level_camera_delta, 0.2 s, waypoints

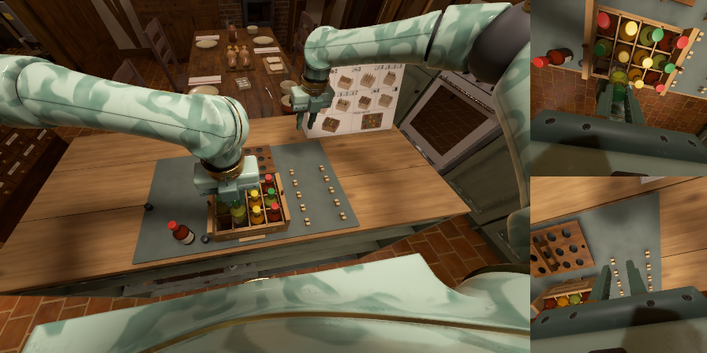R 127 372 464, 0 100 1, 99 0 16, 27. L -69 363 189, 0 100 0, 99 0 16, 20. Base. Camera 571, 0 82 58, 100 0 0

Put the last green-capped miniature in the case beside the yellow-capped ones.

R500500500499500500500 L500520501499501500480 B500500500
